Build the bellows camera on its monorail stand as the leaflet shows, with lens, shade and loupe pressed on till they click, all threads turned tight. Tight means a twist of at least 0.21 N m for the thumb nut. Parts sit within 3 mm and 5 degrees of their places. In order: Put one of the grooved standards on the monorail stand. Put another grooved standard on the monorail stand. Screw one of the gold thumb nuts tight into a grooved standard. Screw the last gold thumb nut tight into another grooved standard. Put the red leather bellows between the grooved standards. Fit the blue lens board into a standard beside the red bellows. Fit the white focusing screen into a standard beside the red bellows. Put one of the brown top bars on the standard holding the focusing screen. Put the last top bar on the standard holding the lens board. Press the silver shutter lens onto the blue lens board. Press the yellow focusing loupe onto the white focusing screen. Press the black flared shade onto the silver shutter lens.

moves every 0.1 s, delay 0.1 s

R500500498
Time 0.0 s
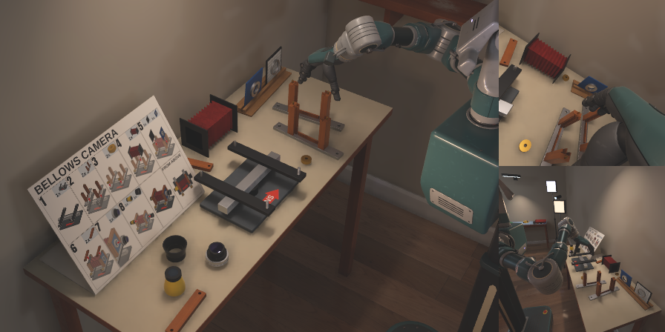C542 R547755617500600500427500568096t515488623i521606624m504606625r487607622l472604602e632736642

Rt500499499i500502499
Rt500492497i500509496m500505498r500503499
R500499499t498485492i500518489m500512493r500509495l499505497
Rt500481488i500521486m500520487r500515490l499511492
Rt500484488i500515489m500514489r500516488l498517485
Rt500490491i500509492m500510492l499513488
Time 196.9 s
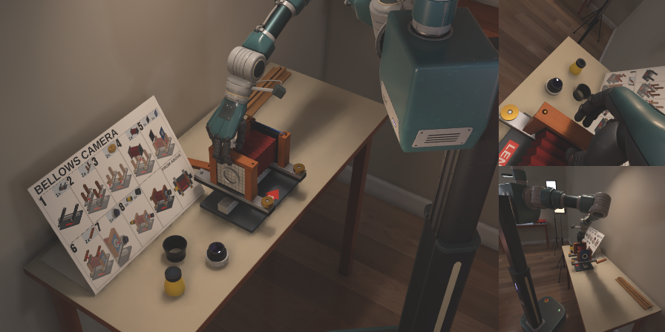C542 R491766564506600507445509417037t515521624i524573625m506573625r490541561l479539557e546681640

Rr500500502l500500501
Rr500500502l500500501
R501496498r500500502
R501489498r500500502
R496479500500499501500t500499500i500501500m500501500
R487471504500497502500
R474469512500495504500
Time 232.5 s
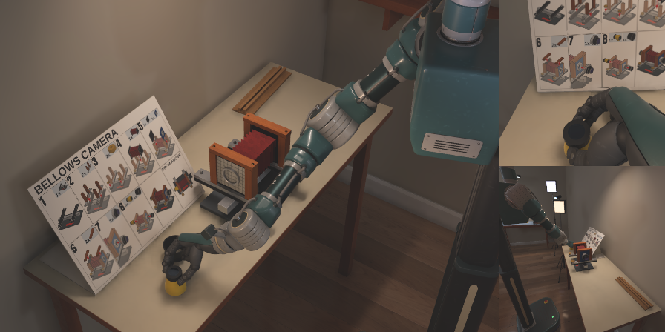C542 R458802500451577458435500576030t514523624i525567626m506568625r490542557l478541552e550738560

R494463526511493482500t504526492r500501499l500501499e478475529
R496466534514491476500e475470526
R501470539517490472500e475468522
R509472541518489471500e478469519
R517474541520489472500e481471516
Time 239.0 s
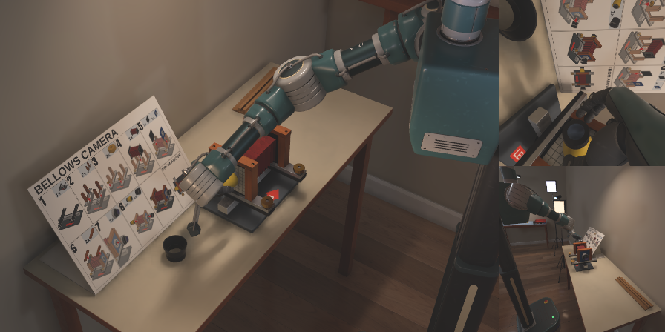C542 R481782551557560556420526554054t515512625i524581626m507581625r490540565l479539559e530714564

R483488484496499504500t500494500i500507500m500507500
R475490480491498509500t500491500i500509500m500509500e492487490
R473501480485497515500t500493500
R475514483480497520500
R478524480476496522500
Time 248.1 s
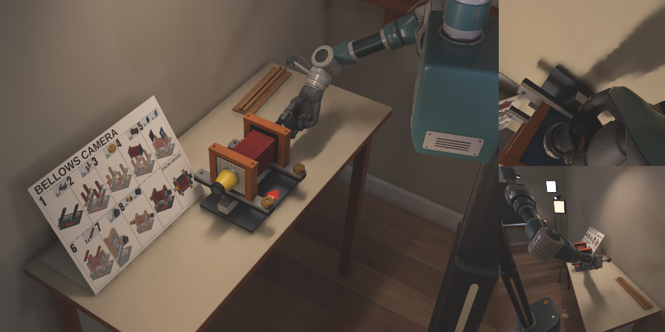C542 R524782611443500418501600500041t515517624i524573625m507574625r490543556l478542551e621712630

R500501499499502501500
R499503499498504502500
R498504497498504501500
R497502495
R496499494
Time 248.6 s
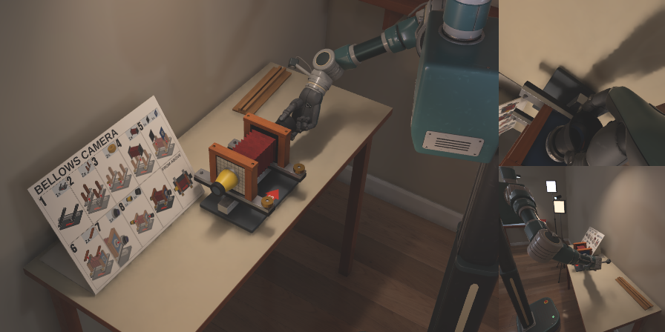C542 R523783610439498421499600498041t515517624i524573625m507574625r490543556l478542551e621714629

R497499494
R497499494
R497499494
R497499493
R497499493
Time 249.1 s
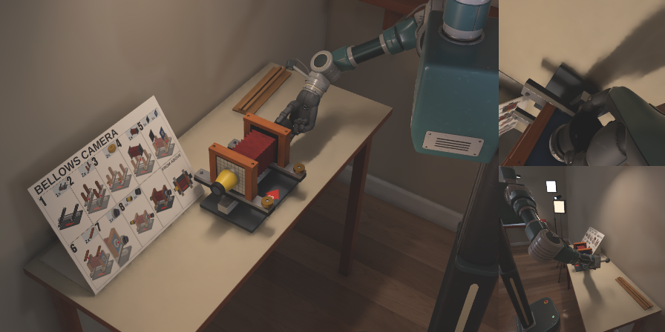C542 R521783608439498421500600498041t515517624i524573625m507574625r490543556l478542551e620714629

R497499493
R497499494500500501500
R497500494
R498499494
hold
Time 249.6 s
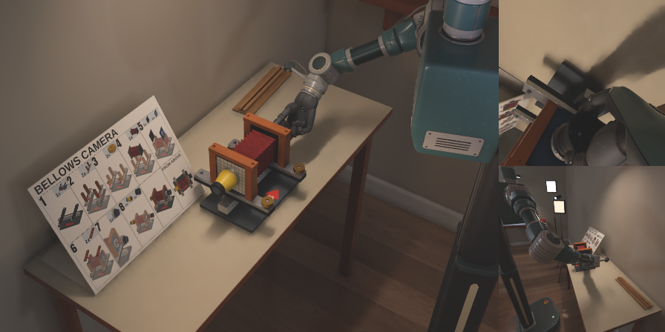C542 R520783606439497421499600498041t515517624i524572625m507573625r490543556l478542551e620715628

hold
R498499494
R496499492t503535489i498482495m499481493
R495499490t504536489
R494499489
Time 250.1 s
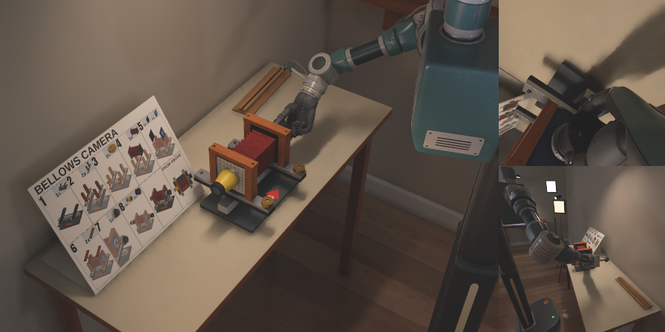C542 R520783606439498421499600498040t515517624i524572625m507573625r490543556l478542551e620715629

R495499489
hold
hold
R498499493
R500499496t503537489m499483495
R502499499
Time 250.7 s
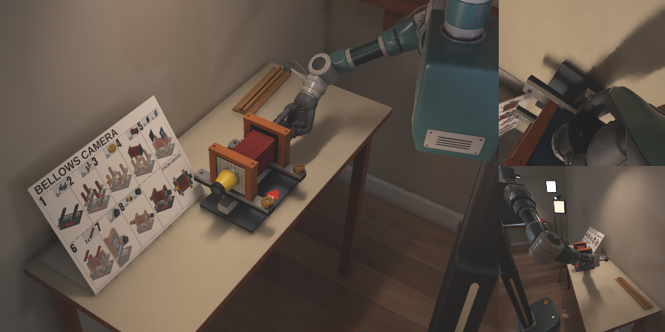C542 R519783606439498421499600498040t515516624i524571625m507573624r490543556l478542551e620715629

R503499501
R503499501
hold
hold
R502499501
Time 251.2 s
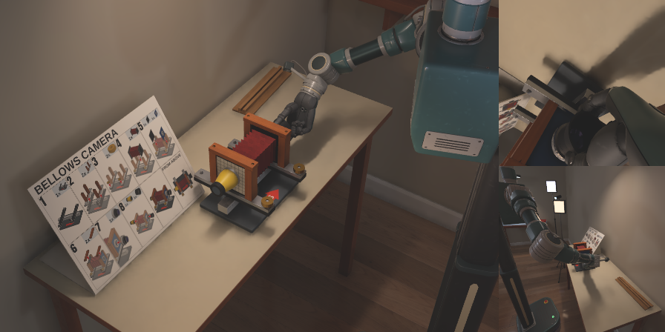C542 R520783606439498420499600498040t515517624i525572625m506573625r490543556l478542551e620715628

R503499502
hold
hold
R502500500t502519496i499491498m500490497
R501500498t499500500i500499500m500499500
Rt500499500i500501500m500501500
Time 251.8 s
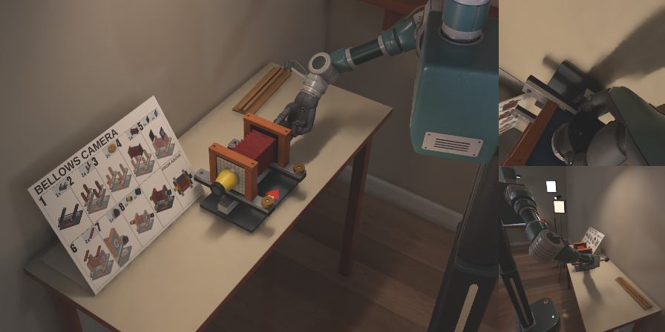C542 R520783606439498420499600498041t515517624i525572625m506573625r490543556l478542551e620715629

R501499499t500499500i500501500m500501500
Rt500499500i500502500m500502500
Rt500498500i500502500m500502500
Rt500494500i499509500m500509500r500499504l501498502
Rt500490500i499514500m500513500l500499502
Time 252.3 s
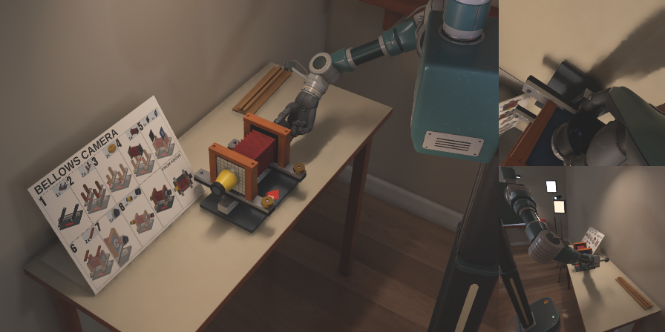C542 R520783606439497421499600498048t515513624i525576625m506577625r490543556l478542551e620715628

Rt500491500i499512500r500498507l500499504
Rl500499503
Rr499500503l501498504
Rr500500502l501498503
Rr500500502l501499504
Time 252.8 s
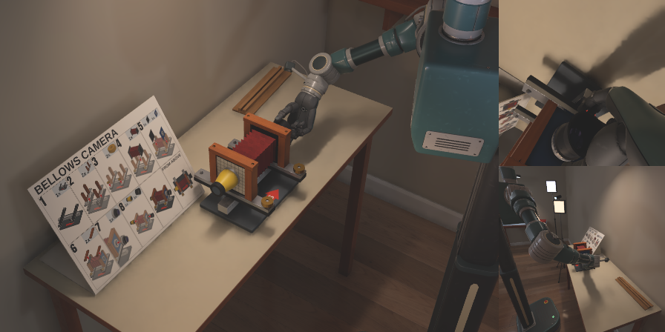C542 R520783606439497421499600498071t515503624i524589626m506589625r490541564l478539557e620715628

Rt500501500l500500502
Rr500499501
Rl500500501
R503500502
R508500508
R515501518
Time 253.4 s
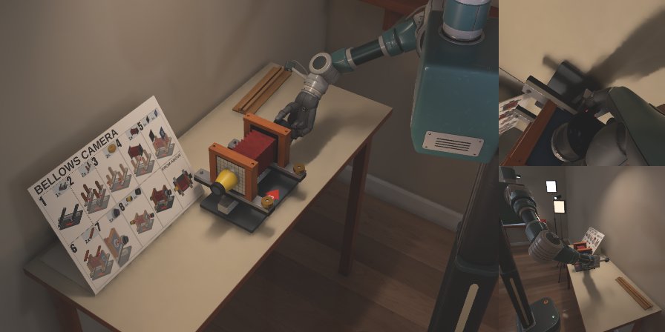C542 R521783607439497421499600498070t515504624i524589626m506589625r490540566l479539560e620715628

R523502527
R526500530
R525494525
R518481517e508478510
R508463510
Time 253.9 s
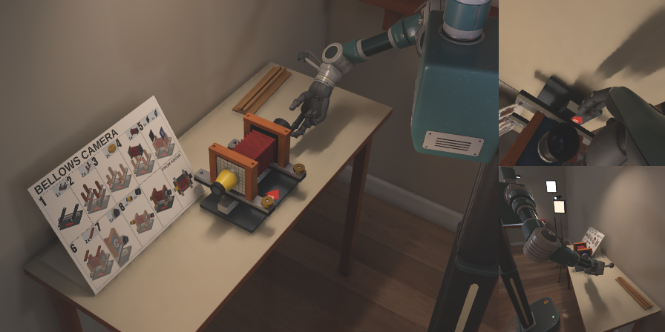C542 R531783620439497421499600498070t515504624i524589626m506589625r490540566l479539560e624712629

R501455505
R501462503
R502477502
R502489502
R501496500
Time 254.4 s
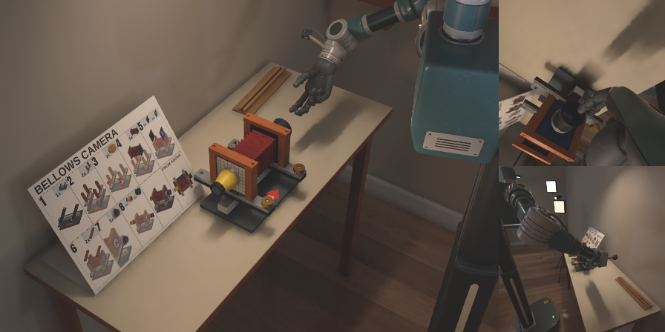C542 R533767623439498421499600498070t515504624i524589626m506589625r490540566l479539560e627695636

hold
hold
hold
hold
hold
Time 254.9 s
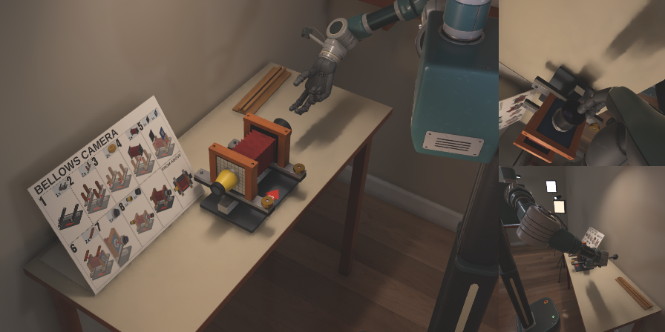C542 R533766623439497421499600498070t515504624i524589626m506589625r490540566l479539560e627695636

hold
hold
hold
hold
hold
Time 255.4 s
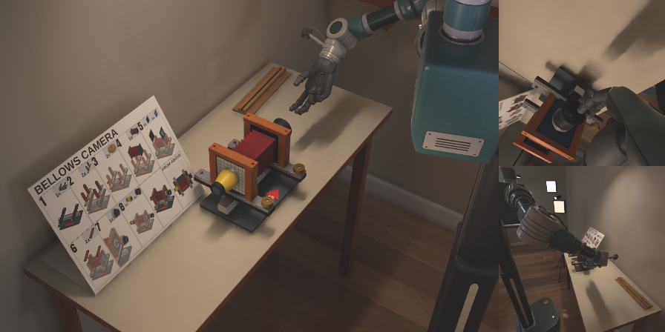C542 R533766623439497421499600498070t515504624i524589626m506589625r490540566l479539560e627695636

done
